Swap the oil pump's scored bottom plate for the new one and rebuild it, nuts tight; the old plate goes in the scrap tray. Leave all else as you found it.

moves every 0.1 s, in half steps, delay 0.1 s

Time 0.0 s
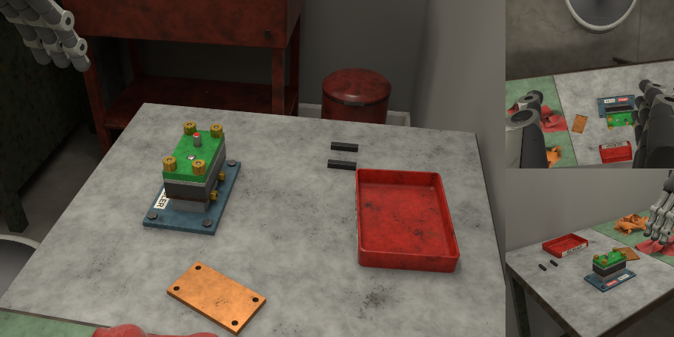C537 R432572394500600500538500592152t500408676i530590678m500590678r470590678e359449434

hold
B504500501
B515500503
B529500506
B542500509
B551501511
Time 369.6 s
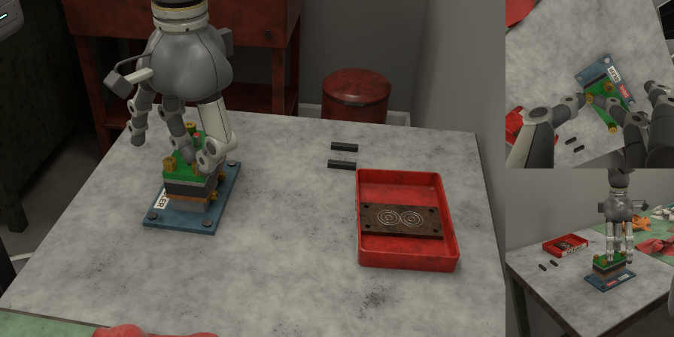C537 R483600397500600500435501576010t500482675i530599675m500515678r470598675e439469460

Ri500509495m500495498r500509495
R500500500500500500500t500503499i500506496r500506496
hold
hold
hold
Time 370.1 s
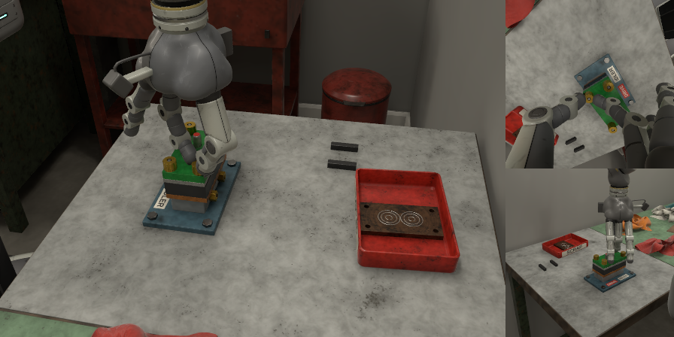C537 R483600397500600500435501576011t500481675i530612667m500515677r470612667e438469460

Rt500504499i500501499r500501499
Rt500502499m500498499
Rt500499500i500500501m500501500r500499500
Rt500498500m500502500r500499501
Rt500497500m500503500
Rt500496500i500501499m500504500
Rt500495500i500505496m500505500r500504497
Ri500505496m500505500r500508494
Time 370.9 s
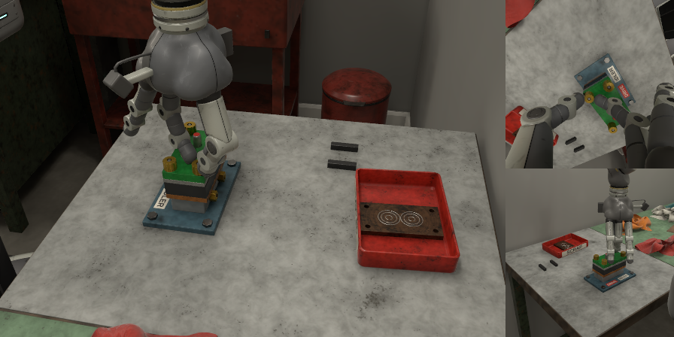C537 R483600397500600500434501576017t500478675i530612667m500518678r470612667e439469460

Rt500499500i500506496m500502500r500510493
R500494500t500491501i500505496m500509501
R502486500500498502500t500483501i500505496m500517501r500505496
R502476500t500483500i500507493m500517500
R500466500
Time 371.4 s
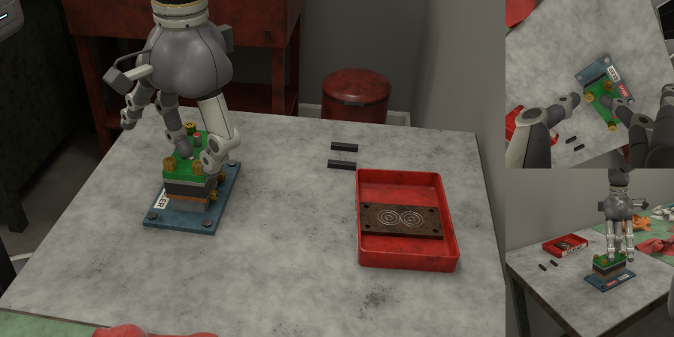C537 R483599397500600500434500575037t500469676i530619662m500530678r470623658e438469460

R490454502500482500500i500504496r500502498
R477446507500456500500i500503497
R465438510500434500500t500499500i500503497
R458428512500422500500
R458428512500422502500i500506495
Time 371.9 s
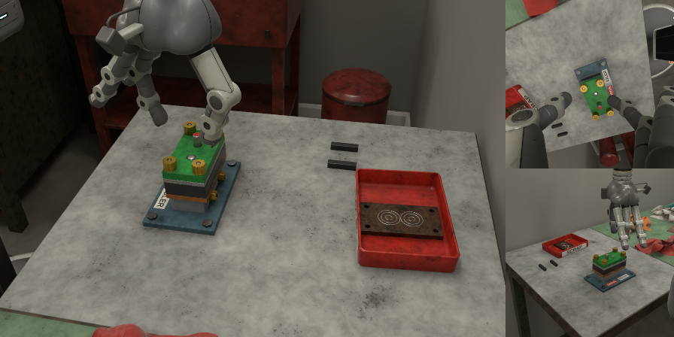C537 R479586398500600500414500551060t500457676i530619662m500541678r470623659e425458457

R461436511500430502500
R471450509500446502500i500505496
R479464507500460502500i500503497
R488478503500476502500
hold
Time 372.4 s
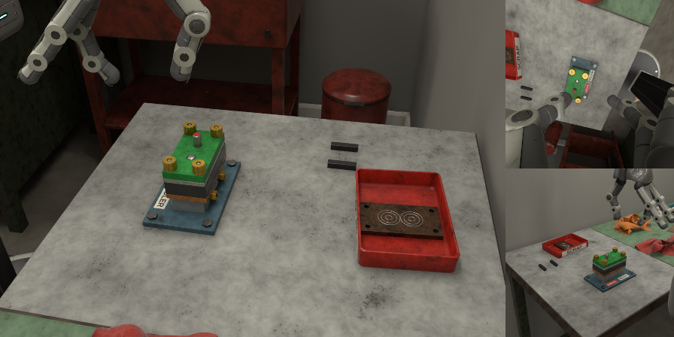C537 R469570400501600500400501494060t500457676i530623658m500541678r470623659e401446447

hold
R500500500500500500500
hold
hold
hold
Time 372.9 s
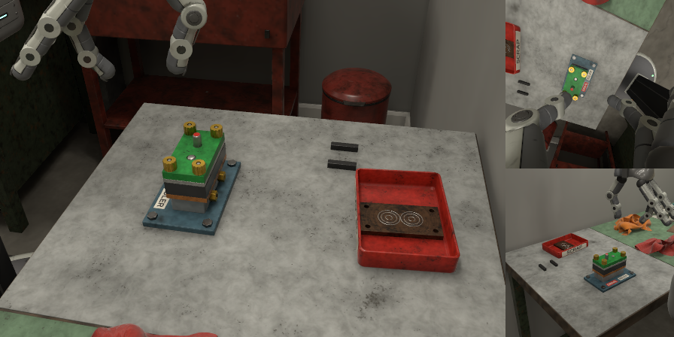C537 R469569400500600500401500490060t500457676i530625657m500541678r470623659e400445446

hold
hold
R500500500
hold
hold
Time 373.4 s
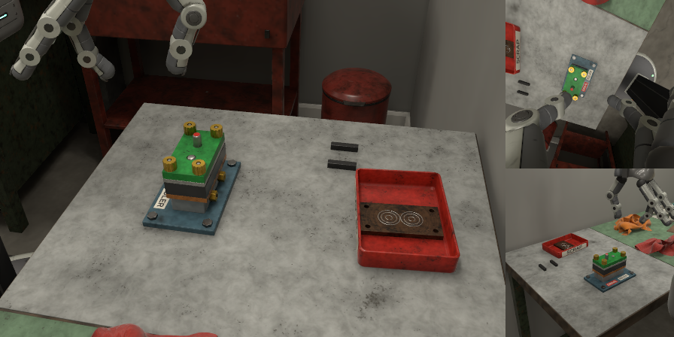C537 R469569400500600500400500490060t500457676i530625657m500541678r470623659e400445446

hold
hold
hold
hold
hold
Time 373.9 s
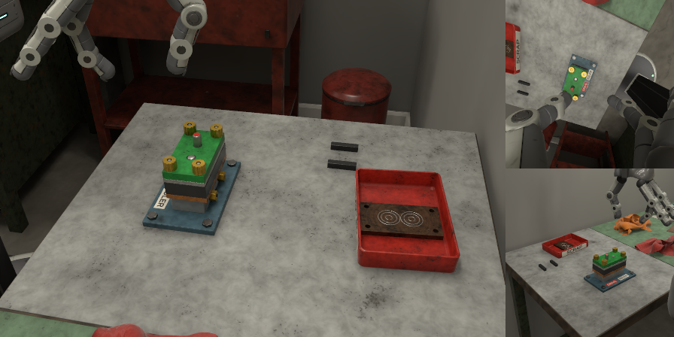C537 R469569401500600500400500490060t500457676i530625657m500541678r470623659e400445446

done
